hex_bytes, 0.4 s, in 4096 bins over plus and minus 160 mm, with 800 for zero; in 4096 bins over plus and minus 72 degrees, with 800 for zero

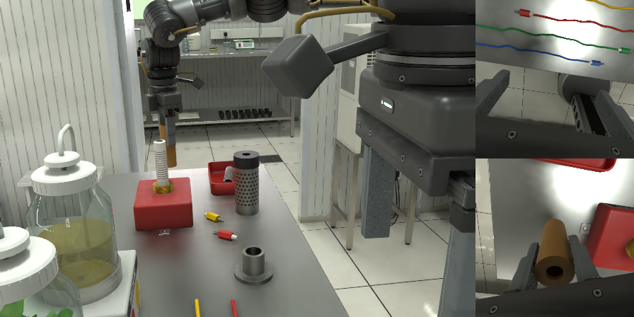R -180 311 1059, 0 100 0, 49 0 -87, 36. L 108 162 252, 0 100 0, -7 0 100, 110. Base. Camera 1323, -1 33 94, 100 2 0

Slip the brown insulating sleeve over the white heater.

6B0A754AB7FB7FD673B63800800800800800800000800800800
